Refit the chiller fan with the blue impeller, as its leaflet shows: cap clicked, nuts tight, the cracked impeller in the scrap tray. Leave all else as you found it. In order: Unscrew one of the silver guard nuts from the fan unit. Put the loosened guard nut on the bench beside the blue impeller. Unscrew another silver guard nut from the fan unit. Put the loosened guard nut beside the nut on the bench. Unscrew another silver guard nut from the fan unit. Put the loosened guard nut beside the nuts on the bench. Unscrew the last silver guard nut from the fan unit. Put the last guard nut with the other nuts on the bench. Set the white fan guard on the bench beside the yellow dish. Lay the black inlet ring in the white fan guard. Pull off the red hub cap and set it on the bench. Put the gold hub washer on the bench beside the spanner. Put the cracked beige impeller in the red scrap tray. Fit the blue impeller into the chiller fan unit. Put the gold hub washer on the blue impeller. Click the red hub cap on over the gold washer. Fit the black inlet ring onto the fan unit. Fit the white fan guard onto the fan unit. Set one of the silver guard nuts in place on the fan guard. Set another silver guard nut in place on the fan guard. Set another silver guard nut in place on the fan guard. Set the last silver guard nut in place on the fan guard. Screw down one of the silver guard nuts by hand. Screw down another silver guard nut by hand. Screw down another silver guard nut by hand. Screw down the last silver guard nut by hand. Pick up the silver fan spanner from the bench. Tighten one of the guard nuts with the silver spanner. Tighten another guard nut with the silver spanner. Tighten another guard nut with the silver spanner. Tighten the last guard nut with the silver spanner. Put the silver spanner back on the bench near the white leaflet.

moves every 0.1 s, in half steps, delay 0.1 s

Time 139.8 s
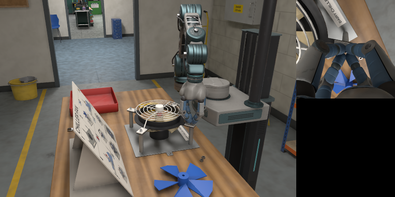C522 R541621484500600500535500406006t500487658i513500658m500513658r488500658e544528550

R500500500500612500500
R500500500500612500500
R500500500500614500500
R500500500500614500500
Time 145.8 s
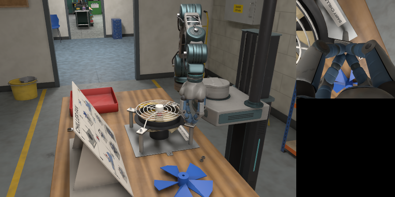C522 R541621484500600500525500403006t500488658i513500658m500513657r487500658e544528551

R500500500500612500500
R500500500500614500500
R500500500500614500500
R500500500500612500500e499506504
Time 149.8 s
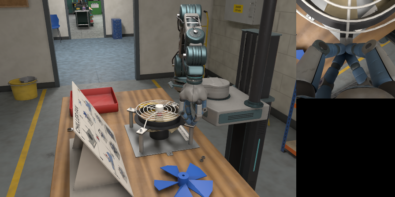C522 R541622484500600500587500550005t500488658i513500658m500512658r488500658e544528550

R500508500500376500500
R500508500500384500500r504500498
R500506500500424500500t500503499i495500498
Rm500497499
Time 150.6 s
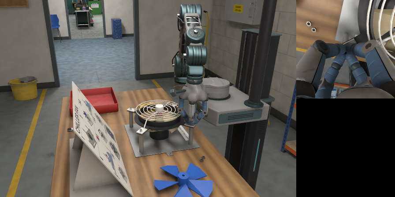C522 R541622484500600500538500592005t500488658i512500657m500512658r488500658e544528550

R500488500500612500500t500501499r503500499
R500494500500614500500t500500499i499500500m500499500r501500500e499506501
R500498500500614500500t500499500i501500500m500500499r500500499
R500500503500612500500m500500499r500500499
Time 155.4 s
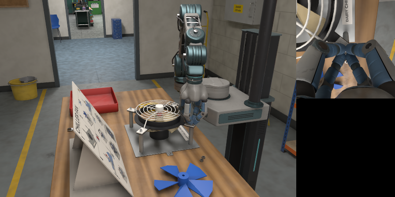C522 R541622484500600500593500463006t500487657i513500658m500513658r488500658e544528550

R500508500500376500500t500503499i496500499m500496498
R500508500500376500500
R500506500501376501500
R500508500501376501500
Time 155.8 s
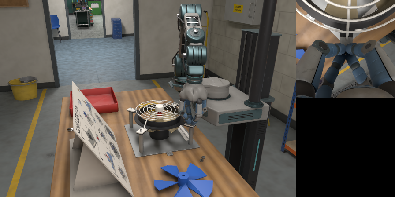C522 R541622484500600500592500540006t500488658i513500658m500513658r488500658e544528550

R500508500500376500500t500503499
R500508500500384500500m500495498r503500498
R500508500500424500500i495500498
hold
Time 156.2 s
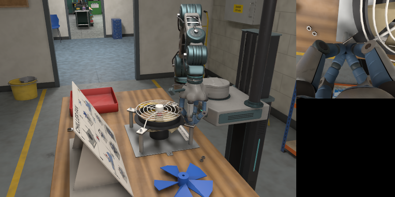C522 R541622484500600500529500596006t500488658i513500658m500513658r488500658e544528550

hold
Rt500504499
Ri495500497
R500502500501522499500m500495497
R500492500501566499500r504500498
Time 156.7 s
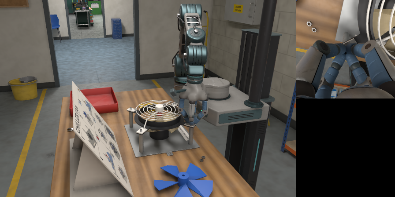C522 R541622484500600500529500596005t500488658i512500658m500513658r488500658e544528550

R500488500500600500500t500503498m500495497r502500499
R500490500500612500500t500501499i499500500m500499500r501500500e499504507
R500496500500614500500t500499499i500500501m500500501r501500500
R499500501500614500500t500499500r501500500
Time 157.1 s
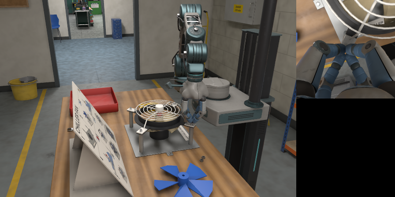C522 R541620484500600500585500553004t500488658i512500657m500512657r488500658e544528551

R500500500500612500500r501500500
R500500500500612500500i500500499
R500500500500612500500m500499499
R500500500501612499500
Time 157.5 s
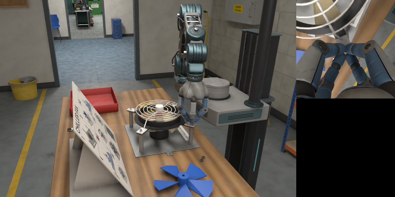C522 R541620484500600500596500473006t500487658i513500658m500513658r487500658e544528551

R500500500501614499500
R500500500500614500500i499500500
R500500500500612500500
R500502500500612500500
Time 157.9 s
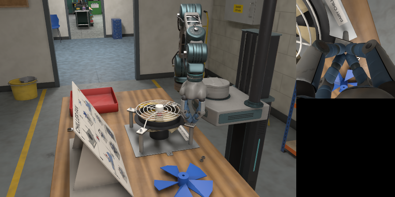C522 R541620484500600500535500406006t500487658i513500658m500513658r487500658e544528550

R500502500500614500500
R500500500500614500500
R500498500500612500500
R500500500500612500500e499506504
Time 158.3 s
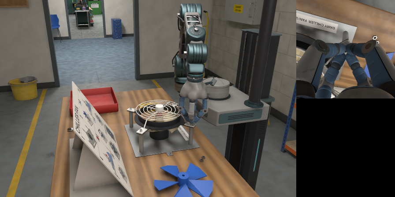C522 R541620484500600500454500411006t500487658i513500658m500513658r487500658e544527550

R500500500500612500500
R500500503500612500500
R500500500499614501500
R500500500499614501500
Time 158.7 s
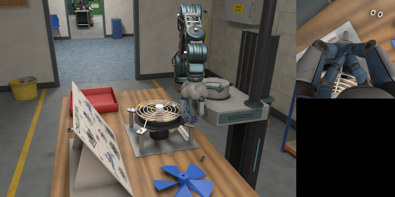C522 R541620484500600501403500474006t500487658i513500658m500513658r487500658e544528550

R500500500499612499500
R500500500499612499500
R500500500500612500500
R500500500500614500500
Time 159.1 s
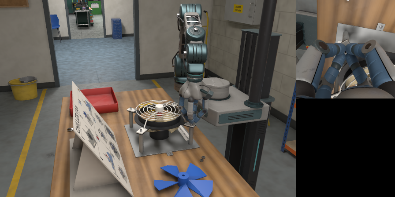C522 R541620484500600500411500545006t500487658i513500658m500513658r487500658e544528551

R499500501500614500500
R500500500500612500500
R500504500500588500500
R500516500500544500500
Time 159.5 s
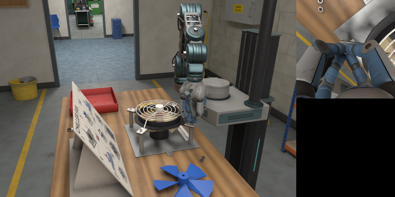C522 R541620484500600500471500596006t500487658i513500658m500513658r487500658e544527550

R500518500500484500500
R501510501500426500500
R500508500500390500500r501500499
R500508500500378500500
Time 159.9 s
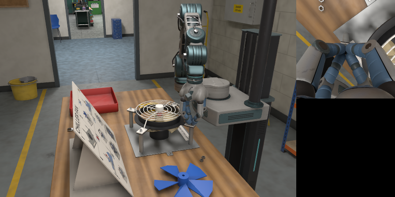C522 R541622484500600500441500581007t500487658i513500658m500513658r487500658e544527550

R500508500500376500500t500501499
R500506500500376500500i498500499
R500506500500376500500
R500506500500374500500t500502500r502500499
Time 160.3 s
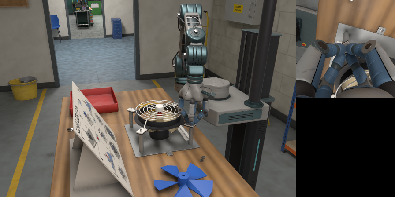C522 R541622484500600500401500515007t500487657i513500658m500513658r487500658e544527550

R500506500500374500500m500498499e497510500
R499506499500376500500i498500499
R500506500500376500500r503500499
R499508499501376501500t500502499
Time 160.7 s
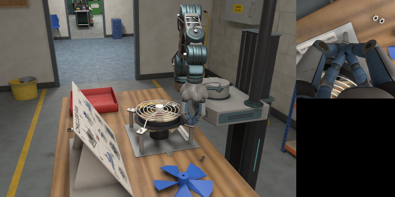C522 R541622484500600499435500424006t500487658i513500658m500513657r487500658e544528550

R500506500501376501500
R500506500501376499500m500498500r503500499
R499508499501376499500i497500499
R501506499501376501500
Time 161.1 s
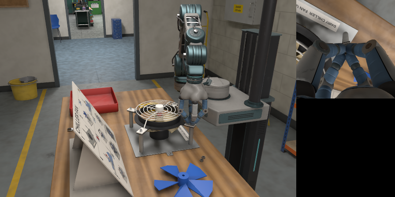C522 R541622484500600500508500400006t500488658i513500658m500513658r487500658e544528550

R501506499501376501500m500497499r503500499
R500508500500376500500r504500499
R500508500500376500500
R500506500500376500500t500503498
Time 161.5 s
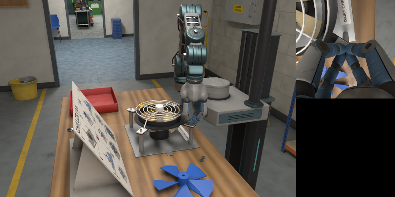C522 R541622484500600500583500444006t500487658i513500658m500512658r487500658e544528550

R500508500501376501500
R500508500501376501500i496500499r504500498
R501508501500376500500
R500508500500374500500
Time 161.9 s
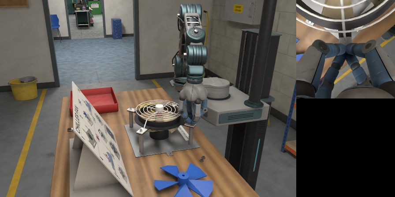C522 R541622484500600500592500540005t500488657i513500658m500512658r488500658e544528550

R500508500500374500500
R500508500501376501500i496500498
R500508500501404501500m500497498
R500508500500450500500
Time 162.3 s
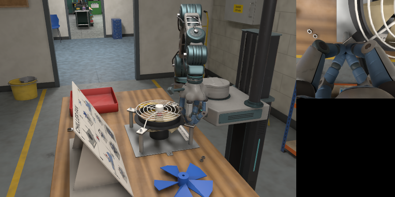C522 R541622484500600500532500595005t500488657i512500658m500512658r488500658e544528550

hold
hold
Rt500502500i495500498m500496499
R499506501500508500500
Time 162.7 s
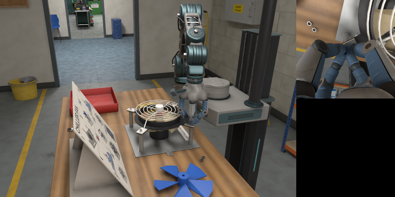C522 R541622484500600500526500596005t500488657i513500658m500513657r488500658e544528550

R499496501500548500500
R500488500501592499500
R500488500501614499500i497500498r503500498e499504504
R500494500500620500500t500500499i499500500m500500499r501500500e499508501
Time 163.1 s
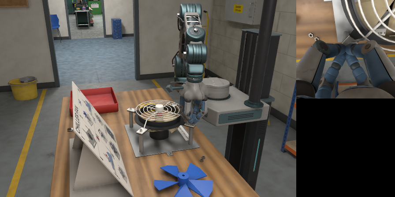C522 R541620484500600500566500575004t500488658i512500658m500512658r488500657e544527550

R500498503500620500500i501500500r500500499
R500500500500620500500m500500499r499500500
R500500500500620500500m500499500r501500500
R500500500500620500500i499500500r501500500
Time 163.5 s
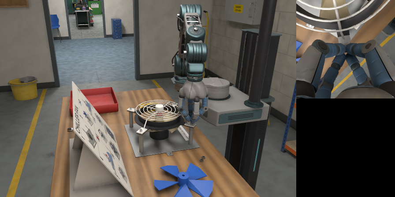C522 R541620484500600500599500485006t500488657i513500658m500513657r487500657e544528551

R500500500500620500500m500499500r501500500
R500500500500620500500
R500500500501620499500
R500500500501620499500
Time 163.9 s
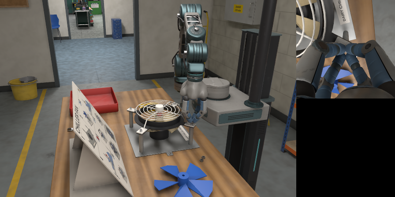C522 R541620484500600500551500414006t500488657i513500658m500513658r487500658e544528551

R500502500500620500500
R500500500500620500500
R500500500500620500500
R500502500500620500500
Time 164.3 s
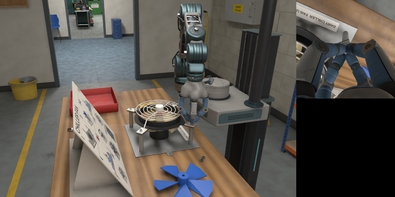C522 R541620484500600500476500403006t500488657i513500658m500513658r487500658e544528551

R500512500500620500500
R500518500500618500500
R500514500500620500500e497510500
R499508501500620500500t500501500e499508504
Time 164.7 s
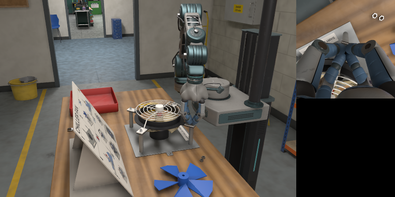C522 R541622484500600501406500467006t500487657i513500658m500513658r487500658e544528550

R500508503499620501500i499500499
R500508500500612500500
R500506500500570500500t500501500
R500506500500518500500m500498499r502500499
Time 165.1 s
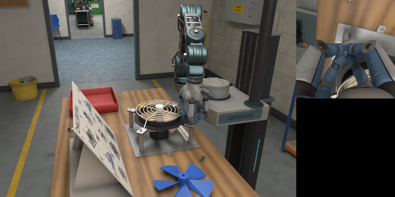C522 R541622484500600500408500539007t500487658i513500658m500513658r487500658e544528550

R500506500500458500500i498500499
R500506500500410500500t500502500m500497499
R500506500500388500500
R500506500500382500500r503500499
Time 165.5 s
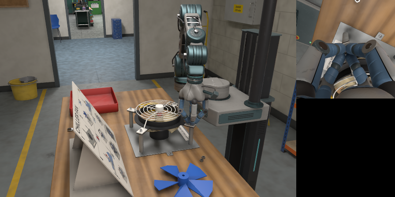C522 R541622484500600500401500489007t500487658i513500658m500513658r487500658e544528550

R500506500501382499500t500502499i497500499
R500506500501382499500m500496499
R500508500500382500500
R500506500500382500500
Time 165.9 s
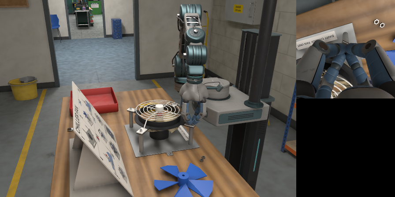C522 R541622484500600500443500418007t500487658i513500658m500513658r487500658e544528550

R500506500501382501500i497500498
R500508500501384501500m500496498r504500498
R500508500500384500500t500503498m500496498
R500506500500382500500
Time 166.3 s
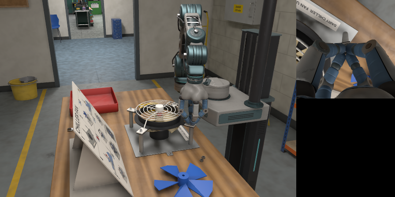C522 R541622484500600500512500401006t500487658i513500657m500513658r487500658e544528550

R500506500501382501500m500496498
R500506500501382501500i496500499
R500506500500382500500t500503499
R500506500501384499500m500495498r504500499
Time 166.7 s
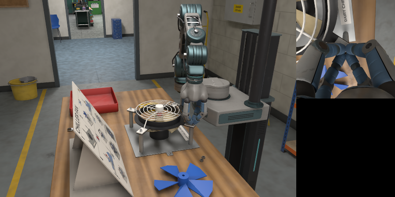C522 R541622484500600500583500444006t500487657i513500658m500513658r488500657e544528550

R500506500501384501500
R500508500500390500500i496500498
R500508500500428500500
Rt500504499r504500498
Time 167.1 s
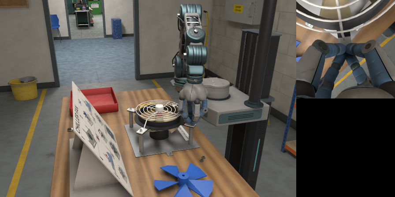C522 R541622484500600500598500522006t500488658i513500658m500512658r488500658e544528550

Ri495500498
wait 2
R501500501t500497498i502500497m500502497r497500498
R501494501t500495498i503500497m500503497r496500498
R500494500i504500498m500504498r495500499
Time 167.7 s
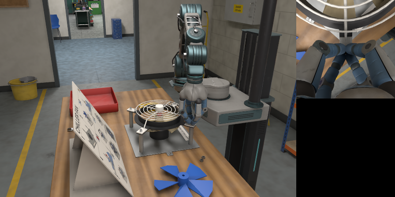C522 R541622484500600500597500524007t500487657i513500657m500513657r487500657e544528550

R500498500500498500500t500496501i504500501m500504501r496500501
R500510500i503500502m500503502
R500516500
R500512500
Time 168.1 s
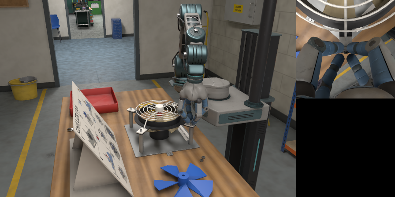C522 R541622484500600500597500524016t500482657i517500656m500517656r483500657e544528550

hold
hold
hold
Rt500505500i496500500m500496500r504500500
hold
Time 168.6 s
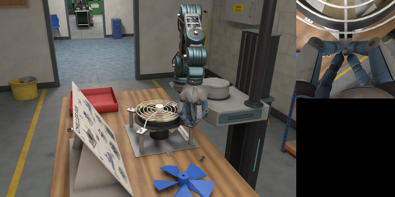C522 R541623484500600500597500524015t500483657i517500657m500517657r483500657e544528549

Rt500505500i495500500m500496500r505500500
Rt500499500i501500500m500501500r505500500
Rt500503498i496500498m500495498r504500498
Rt500506497i492500496m500491496r507500496
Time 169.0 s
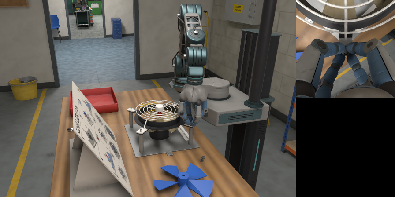C522 R541623484500600500597500524012t500485658i516500658m500516658r486500658e544528549

Rt500505497i492500496m500492496r505500496
Rt500503498i494500497m500495497r503500497
Rr503500498
Rt500503499r504500498
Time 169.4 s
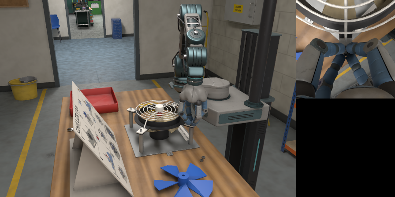C522 R541623484500600500597500524010t500485657i515500657m500515657r486500657e544528549

hold
Rt500504499
Rr505500498
R499498501i494500497m500494498
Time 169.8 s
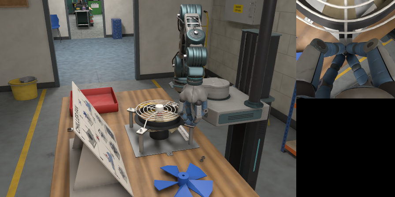C522 R541623484500600500597500524010t500486657i515500657m500515657r486500657e544528549

R499494501
R500488500
R500486500t500504498m500494497
R500486500i493500497
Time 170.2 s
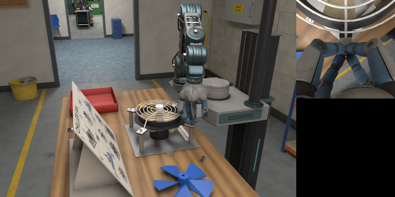C522 R541622484500600500597500524010t500486657i515500657m500515657r486500657e544528550

R500484500m500493497
R503482497r506500497
R506478489
R510478473
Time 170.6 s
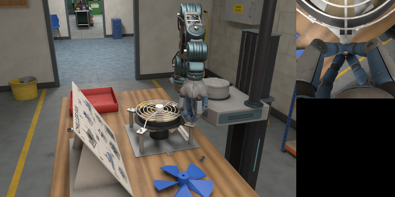C522 R541618484500600500597500524010t500486657i515500657m500515657r486500657e544527551

R522490448t500505498i492500496m501493496
R533508422e509522427
R539534406e512536407
R540558401
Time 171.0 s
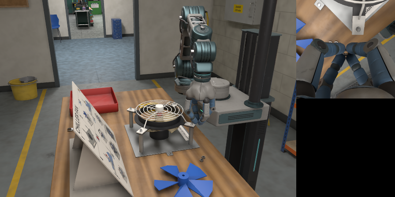C522 R548619468500600501597500524010t500486657i515500657m500515657r486500657e546532536

R539580408
R533594422
R520596455
R509588480
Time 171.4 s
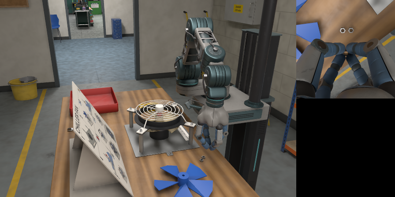C522 R554635453500600501597500525010t500486657i515500657m500515657r486500657e549539520

R501566496
R499546499
R500524500
hold
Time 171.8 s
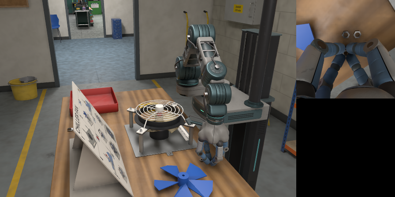C522 R555648452500600501597500525010t500486657i515500657m500515657r486500657e550545513

hold
hold
Rt500503498i494500497m501495498r504500498
Rt500501499i498500499m500498499r501500499
Rt500499500i501500500m500501500r499500500
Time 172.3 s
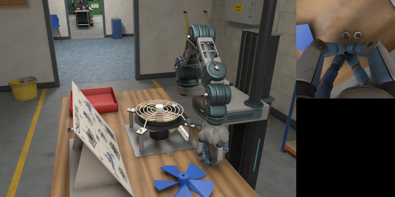C522 R555648451500600500597500524010t500486657i515500657m500515657r486500657e550545513

Rt500497500i504500500m500503500r497500500
Rt500496500i504500500m500504500r497500500
Rt500497500r497500500
Rm500502500
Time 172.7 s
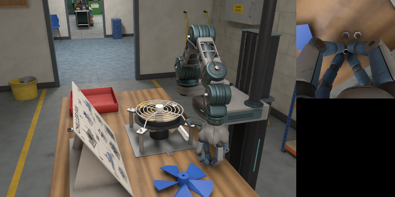C522 R555648452500600500597500524017t500482657i518500657m500519657r483500657e550545513

Rr499500500
hold
R499492501
R499482501
R500472500t500499500m500499500
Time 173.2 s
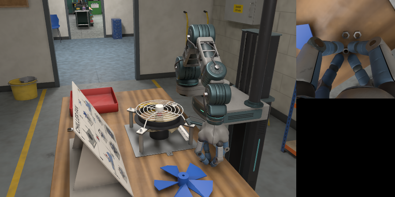C522 R555646452500600500597500524018t500482657i519500657m500519657r482500657e550545514

R501470499m500499500r499500500
R500480500m500500501
Rm500501500
hold
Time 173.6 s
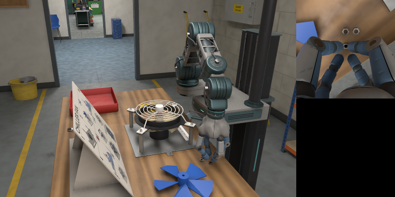C522 R555642452500600500597500525019t500481657i519500657m500519657r481500657e550543515

hold
hold
R500478500500524500500t500504500i496500500m500496500r504500500
R500458503500552500500
R497442514500580500500t500504500i496500500m500496500
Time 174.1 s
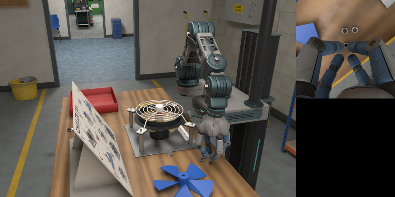C522 R555639452500600500599500513017t500483657i518500657m500518657r482500657e550542516

R491436528500602500500t500504500i495500500m500496500r504500500
R486436542500612500500t500501500i499500500m500499500r501500500
R483438556501612499500t500506497i490500495m500490495r510500495
R480444565501612499500t500502500i498500500m500497500r502500500
